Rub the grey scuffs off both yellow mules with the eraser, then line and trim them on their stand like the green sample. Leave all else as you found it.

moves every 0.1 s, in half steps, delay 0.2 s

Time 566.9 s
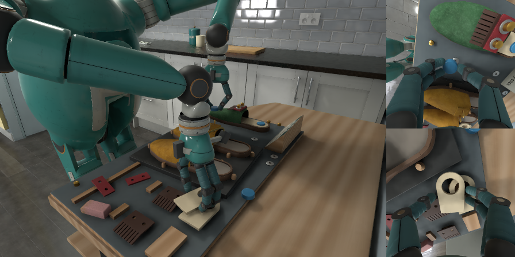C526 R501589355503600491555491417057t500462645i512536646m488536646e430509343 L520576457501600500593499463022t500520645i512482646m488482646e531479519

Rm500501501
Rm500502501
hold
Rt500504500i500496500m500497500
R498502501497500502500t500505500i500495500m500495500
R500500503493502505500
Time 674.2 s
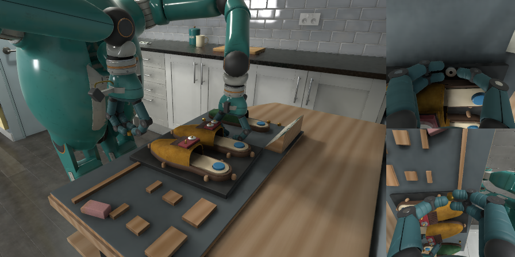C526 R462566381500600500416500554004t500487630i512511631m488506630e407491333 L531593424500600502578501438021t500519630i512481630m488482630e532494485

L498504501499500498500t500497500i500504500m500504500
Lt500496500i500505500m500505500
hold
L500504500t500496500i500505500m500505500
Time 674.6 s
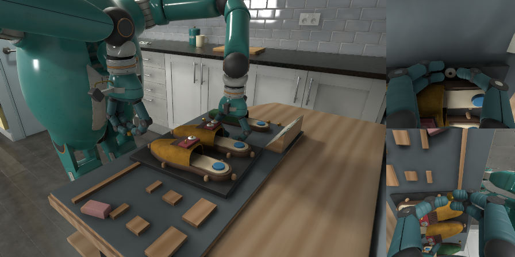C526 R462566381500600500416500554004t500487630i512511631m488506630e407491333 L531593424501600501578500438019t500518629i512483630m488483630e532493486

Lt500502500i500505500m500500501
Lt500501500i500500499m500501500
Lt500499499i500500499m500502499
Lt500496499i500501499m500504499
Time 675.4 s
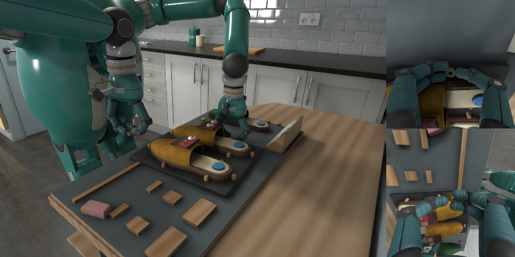C526 R462566381500600500416500554004t500487630i512511631m488506630e407491333 L530593424501600501578500438012t500516629i512490629m488484630e532493486

L500502500m500505499
L500500500
L500498500
L500490500
L501486502
L503488500
L500496500
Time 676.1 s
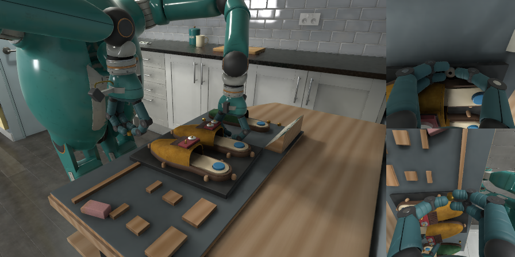C526 R462566381500600500416500554004t500487630i512511631m488506630e407491333 L531591424501600501578500438011t500516629i512490629m488484631e532492486

Lt500496498i500501500m500506497
hold
L500498500
L501482502
L502462503
L501442502
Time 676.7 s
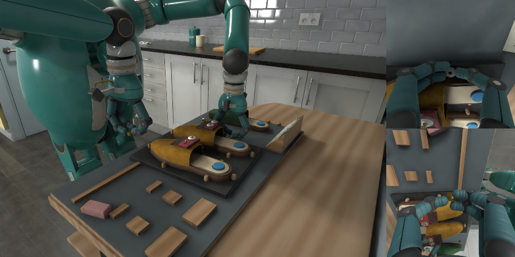C526 R462566381500600500416500554004t500487630i512511631m488506630e407491333 L531590424501600501578500438011t500516629i512491629m488484631e532491487

L497426500500498500500e495450513
L486418490502494499500
L473418480503490500500
L456434463503486500500
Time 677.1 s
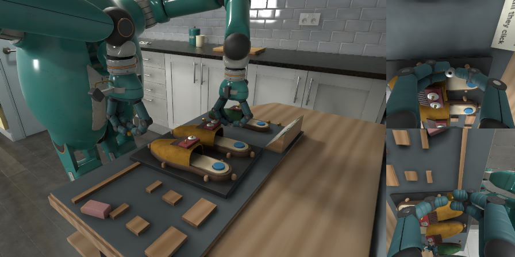C526 R462566381500600500416500554004t500487630i512511631m488506630e407492333 L530576424501600501579499439011t500516629i512491629m488484631e531481489

L440456447503482500500
L434480439503478500500
L432494433503476500500
L434506432504474502500
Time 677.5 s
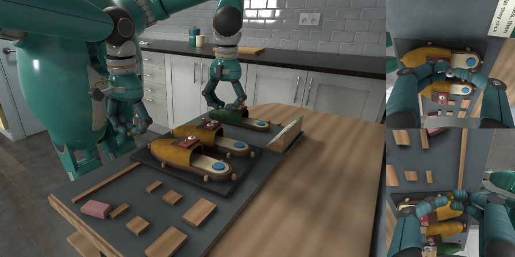C526 R462566381500600500416500554004t500487630i512511631m488506630e407492333 L519563415501600502586500449011t500516629i512491629m488484631e526476480

L436510430503474500500
L442510433501476502500
L450510440501476502500
L462510453503478500500
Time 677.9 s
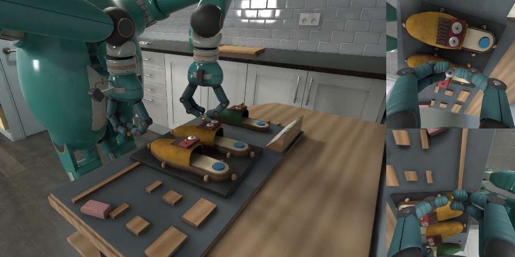C526 R462566381500600500416500554004t500487630i512511631m488506630e407492333 L505564400500600505594502466011t500516629i512491629m488484631e518478462

L470508465503482500500
L481504477500488500500
L491502487498492501500
L497502492
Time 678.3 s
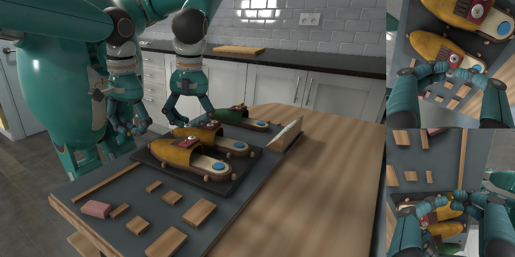C526 R462566381500600500416500554004t500487630i512511631m488506630e407492333 L497566390498600506598503481011t500516629i512491629m488484631e512481454

L499502498500500500500
hold
hold
L503516500497500500500e499502498
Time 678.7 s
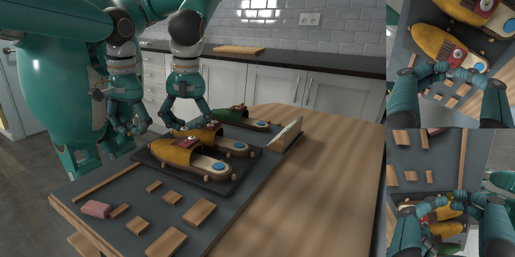C526 R462566381500600500416500554004t500487630i512511631m488506630e407492333 L496566389498600506599503483011t500516629i512491629m488484631e512481453

L506532501
L503534500
L502526499
L500516500
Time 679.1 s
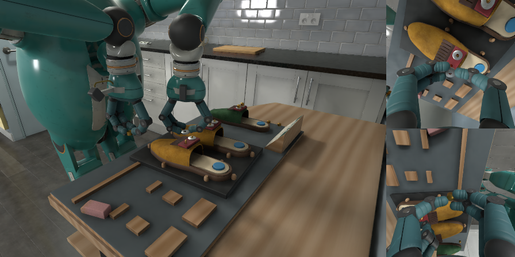C526 R462566381500600500416500554004t500487630i512511631m488506630e407492333 L497571389498600505599503483011t500516629i512491629m488484631e512484453

L500510500
L500508500
L500508500
L500508500
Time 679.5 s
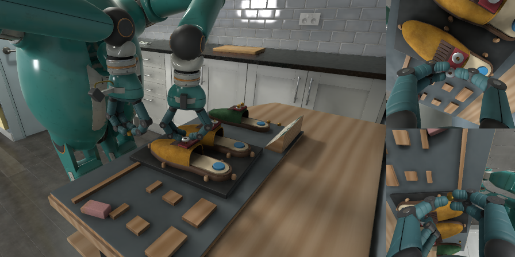C526 R462566381500600500416500554004t500487630i512511631m488506630e407491333 L497574389498600505599503483011t500516629i512491629m488484631e512485452

L500506500
L500504500t500497499m500507496
hold
hold
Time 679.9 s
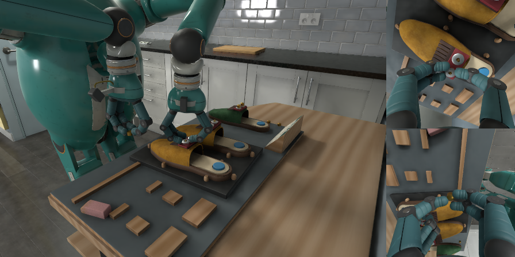C526 R462566381500600500416500554004t500487630i512511631m488506630e407491333 L497576389498600505599503483011t500516629i512491629m488484631e512486452

hold
Lt500498499m500503499
Lt500500499m500500501
Lt500501500i500498500m500498500
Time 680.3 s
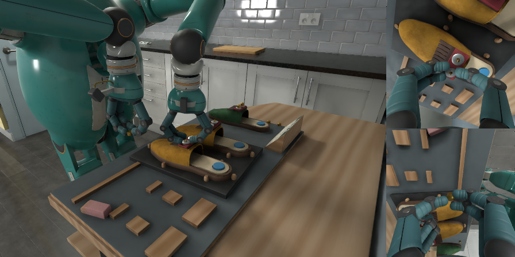C526 R462566381500600500416500554004t500487630i512511631m488506630e407491333 L497576389498600505599503483011t500516630i512491629m488485631e512486452

Lt500503500i500497500m500497500
Lt500505500i500493500m500496499
Lt500503500i500493501m500498500
Li500494501m500499500
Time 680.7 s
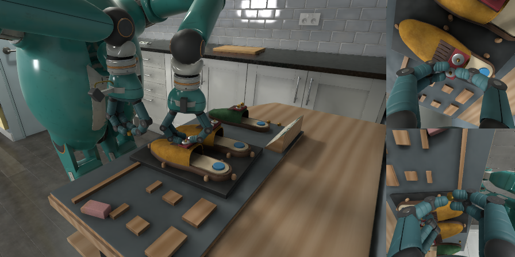C526 R462566381500600500416500554004t500487630i512511631m488506630e407491333 L497576389498600505599503483014t500518630i512489629m488483631e512486452

Li500496501
hold
hold
hold
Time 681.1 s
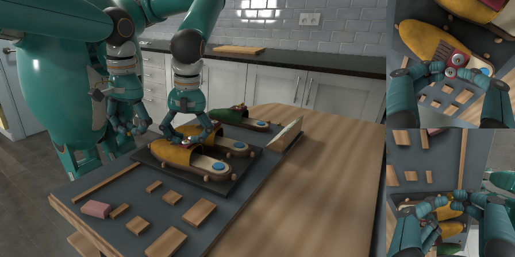C526 R462566381500600500416500554004t500487630i512511631m488506630e407491333 L497576389498600505599503483021t500520630i512482630m488482631e512486452

R519492506 L504486517
R543486511 L507474537500502500500
R567488518 L512476565499508498500
R581494524e574500528 L517488589498512501500
R589496525 L521494605498514501500
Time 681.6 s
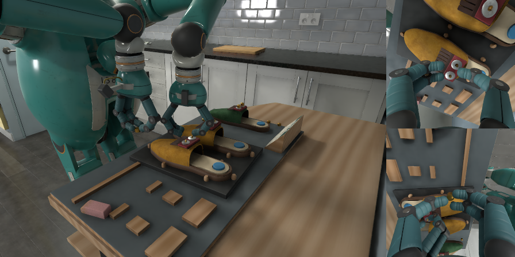C526 R471564383500600500416500554004t500487630i512511631m488506630e415492336 L498572397499600504598502481021t500520630i512482630m488482631e516480458

R585500523 L521502613497518500500
R570502519 L520506614497518500500
R552506514 L519512616500518500500e527482593
R531508510 L519516616500520500500e523486594
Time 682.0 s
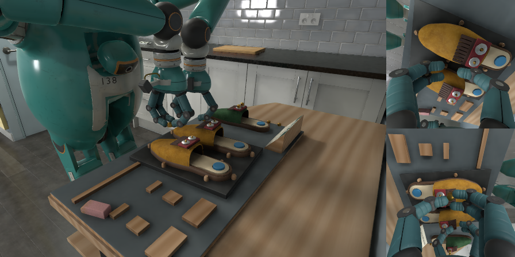C526 R489564388500600500416500554004t500487630i512511631m488506630e430493343 L503572421499600502595501469021t500520630i512482630m488482631e526474479

R515508504 L520520614500520500500e520494597
R506508501 L520528614500518500500e516506599
L522528610499518498500e509508599
R500500500 L518536600499516498500e507514589
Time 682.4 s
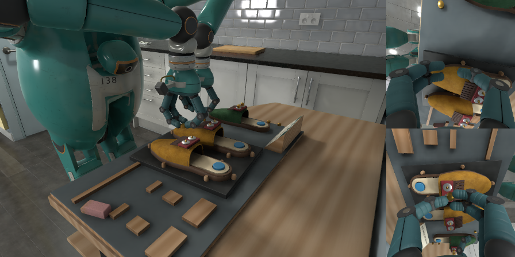C526 R493565389500600500416500554004t500487630i512511631m488506630e434494346 L507576447500600501589501455021t500520630i512482630m488482631e530473501

L514538586500512500500e503518574
L512536562500508500500
L509534543500506500500e502526540
L503528522500502500500e505530524
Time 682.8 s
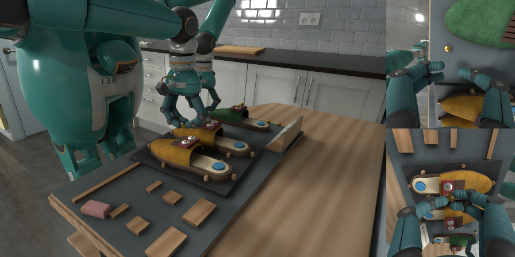C526 R494565389500600500416500554004t500487630i512511631m488506630e434494346 L510584465500600500584500446021t500520630i512482630m488482631e531477517

L503518508e504522509
L501510502e502512503
hold
hold
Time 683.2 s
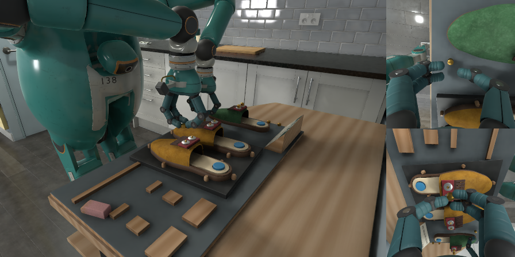C526 R493565389500600500416500554004t500487630i512511631m488506630e434494346 L511589469500600500584500446021t500520630i512482630m488482631e531482521

hold
R505520497 L497512500t500499500
R509536491 L496522498t500497499i500501500m500502499
R505536494 L497528500t500497500i500502501m500502500
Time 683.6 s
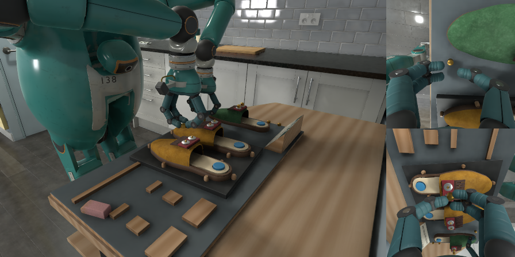C526 R494567389500600500416500554004t500487630i512511631m488506630e434495346 L511590469500600500584500446021t500520630i512482630m488482631e532483520

R502524499 L500524500t500498499i500501500m500502499
R500516500500502500500 L500520500t500497498i500503499m500503499
R500512500 L500516500t500501500i500501500m500500501
R500508500 L500508500t500499500i500502500m500501500
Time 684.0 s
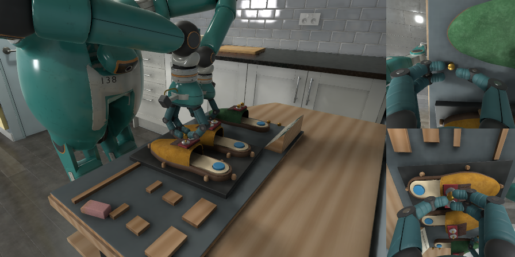C526 R495573388500600500416500554004t500487630i512511631m488506630e435499347 L510595469500600500584500446016t500517629i512483630m488484630e533487518

R500506500 Lt500501502i500500501m500500501
Lt500500501
L500500500
R500500500
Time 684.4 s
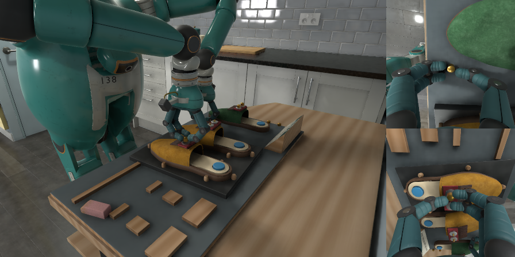C526 R495574388500600500416500555004t500487630i512511631m488506630e435499347 L510596469500600500584500446016t500517630i512484631m488484631e533487518

hold
Ri500497499 Lt500496500i500505500m500504500
Rt500501500i500499500 Lt500495500m500505500
Rt500499500i500501500m500501500 Li500505500m500505500
Rt500498500i500502500m500503500 Lt500496500i500506500m500505500
Rt500496500i500504500m500504500 Lt500501500i500501500m500505500
